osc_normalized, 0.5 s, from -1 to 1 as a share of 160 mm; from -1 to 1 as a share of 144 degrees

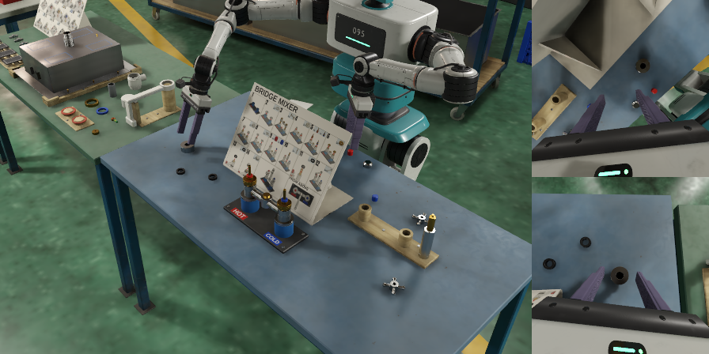R 604 -353 61, 35 -6 -93, -17 -99 0, 73. L 301 134 150, 7 -5 -100, -61 -79 0, 73. Base. Camera 1538 1085 1168, -54 -59 -61, -74 68 0

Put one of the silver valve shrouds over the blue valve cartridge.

[0.000, 0.000, 0.000, 0.000, 0.000, 0.000, -0.15, -0.003, -0.615, -0.406, -0.038, -0.047, -0.014, -0.13, 0.000, 0.000, 0.000]
